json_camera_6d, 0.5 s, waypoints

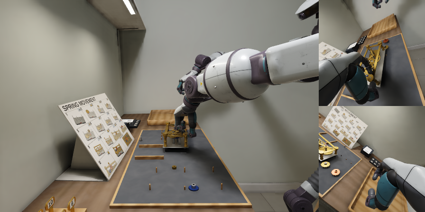R 189 -77 1322, 3 98 17, -100 4 -7, 18, tips 24 31 133, 26 85 135, 9 54 93. L 112 132 848, 3 99 17, 48 13 -87, 15, tips 26 -33 134, 30 -82 134, 9 -55 83. Base. Camera 357, -3 -99 -16
{"right": {"position": [0.189, -0.077, 1.322], "rotation": [0.073, 0.167, -0.983, -0.997, 0.045, -0.067], "gripper": 0.018, "thumb": [0.024, 0.031, 0.133], "index": [0.026, 0.085, 0.135], "middle": [0.009, 0.054, 0.093]}, "left": {"position": [0.112, 0.132, 0.848], "rotation": [0.876, -0.102, 0.472, 0.482, 0.133, -0.866], "gripper": 0.015, "thumb": [0.026, -0.033, 0.134], "index": [0.030, -0.082, 0.134], "middle": [0.009, -0.055, 0.083]}, "base": [0.000, 0.000, 0.000]}

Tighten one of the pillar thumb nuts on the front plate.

{"right": {"position": [0.189, -0.077, 1.322], "rotation": [0.073, 0.167, -0.983, -0.997, 0.045, -0.067], "gripper": 0.018, "thumb": [0.024, 0.031, 0.133], "index": [0.026, 0.085, 0.135], "middle": [0.009, 0.054, 0.092]}, "left": {"position": [0.112, 0.132, 0.848], "rotation": [0.875, -0.104, 0.473, 0.483, 0.132, -0.866], "gripper": 0.016, "thumb": [0.024, -0.033, 0.133], "index": [0.024, -0.083, 0.135], "middle": [0.009, -0.054, 0.093]}, "base": [0.000, 0.000, -0.001]}
